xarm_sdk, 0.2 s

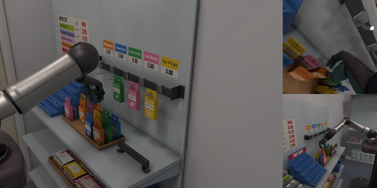R 582 275 132, 4 -25 -97, 100 1 4, 14, tips 15 33 125, 24 61 125, 7 61 125, -10 41 66, -21 39 59. Base. Camera -1 -759 642, 60 71 -37, 77 -64 1
arm.set_servo_cartesian([581.8, 275.0, 132.4, 177.8, 14.7, 90.3])
arm.set_gripper_position(122)
arm.move_thumb(14.9, 32.6, 124.6)
arm.move_index(23.7, 61.3, 125.3)
arm.move_middle(6.5, 61.5, 125.4)
arm.move_ring(-9.7, 40.5, 65.9)
arm.move_little(-21.5, 39.1, 59.1)
base.move(0.0, 0.0, 0.0)

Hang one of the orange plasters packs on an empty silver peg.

arm.set_servo_cartesian([581.7, 275.2, 120.3, 177.8, 14.7, 90.8])
arm.move_thumb(15.0, 33.0, 123.8)
arm.move_index(23.7, 61.7, 125.6)
arm.move_ring(-9.7, 40.5, 66.0)
arm.move_little(-21.2, 39.1, 59.1)
